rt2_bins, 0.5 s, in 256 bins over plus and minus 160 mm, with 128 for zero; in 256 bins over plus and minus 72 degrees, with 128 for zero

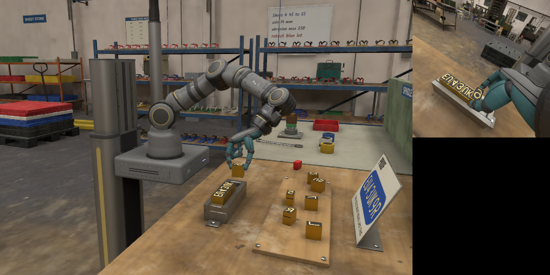R 423 -258 110, 5 -41 -91, -100 -10 -1, 16, tips 13 19 105, 12 57 105, 6 38 53. Base. Camera 651 -1089 385, -35 91 -22, 93 36 0

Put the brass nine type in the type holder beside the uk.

0 125 128 115 128 127 127 251 128 128 128 128 128 128 128 128 128 128 128 128
